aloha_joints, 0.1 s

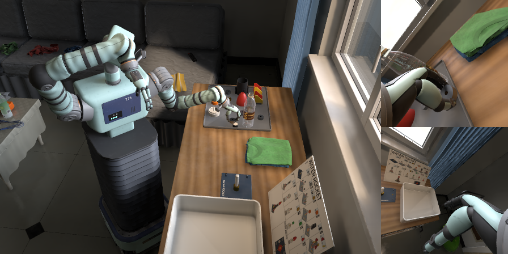R joints 153 50 -88 93 -105 109 -140, 405 -10 568, 0 0 -100, 100 0 0, 81, tips 13 -10 103, 18 89 104, 3 90 105. L joints -17 18 54 124 54 -102 53, 204 597 78, 0 0 -100, -51 -86 0, 28, tips 13 -19 104, 18 -60 105, 4 -60 105. Torso joints 220. Base. Camera 1327 -385 1242, -66 41 -63, 54 84 -2
[-0.291, 0.318, 0.942, 2.173, 0.943, -1.787, 0.919, 0.35, 0.013, -0.019, 0.104, 0.018, -0.060, 0.105, 0.004, -0.060, 0.105, 2.678, 0.881, -1.536, 1.627, -1.831, 1.895, -2.448, 1.00, 0.013, -0.010, 0.103, 0.018, 0.089, 0.104, 0.003, 0.090, 0.105, 0.220, 0.000, 0.000, 0.000]

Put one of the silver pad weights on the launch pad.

[-0.222, 0.360, 0.831, 2.199, 0.962, -1.836, 0.914, 0.17, 0.014, -0.034, 0.100, 0.017, -0.050, 0.103, 0.004, -0.055, 0.103, 2.678, 0.882, -1.536, 1.628, -1.830, 1.895, -2.448, 1.00, 0.013, -0.010, 0.103, 0.018, 0.089, 0.104, 0.003, 0.090, 0.105, 0.220, 0.000, 0.000, 0.000]
